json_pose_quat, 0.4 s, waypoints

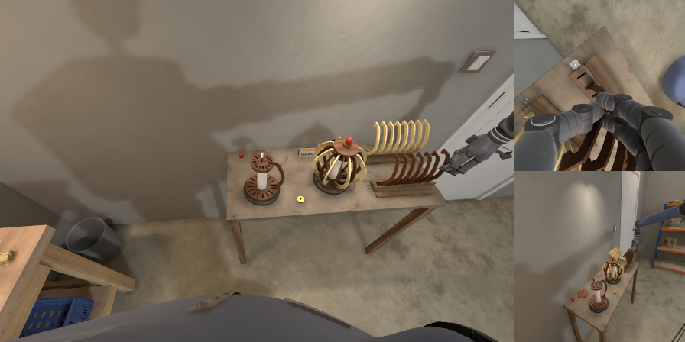R 768 -693 177, 4 18 -98, -89 46 4, 0, tips 0 -5 174, 15 5 176, -15 9 177. Base. Head 8 53. Camera 131 -1 868, 60 9 -80, 14 -99 -1
{"arm": {"position": [0.768, -0.693, 0.177], "rotation": [0.066, -0.515, 0.852, 0.066], "gripper": 0.000, "thumb": [0.000, -0.005, 0.174], "index": [0.015, 0.005, 0.176], "middle": [-0.015, 0.009, 0.177]}, "base": [0.000, 0.000, 0.000], "head": [0.136, 0.921]}

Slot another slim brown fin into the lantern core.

{"arm": {"position": [0.768, -0.694, 0.218], "thumb": [0.000, 0.019, 0.160], "index": [0.015, -0.012, 0.166], "middle": [-0.015, -0.014, 0.165]}}
